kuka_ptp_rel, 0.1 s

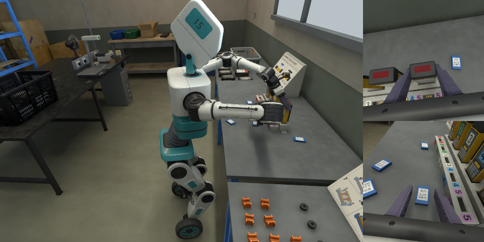R joints 99 32 -127 104 -53 3 -38, 497 35 873, 26 77 -58, 95 -33 0, 56. L joints 104 9 -105 73 -102 61 58, 657 -19 980, 56 -14 -81, -23 -97 0, 59. Torso joints 327. Base. Camera -91 -1031 1595, 7 85 -53, 99 -12 -6

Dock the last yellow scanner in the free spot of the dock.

R: PTP_REL {A1 -0.05, A2 0.01, A3 0.04, A4 -0.03, A5 -0.01, A6 0.03, A7 -0.02}
L: GRIP(48.4)
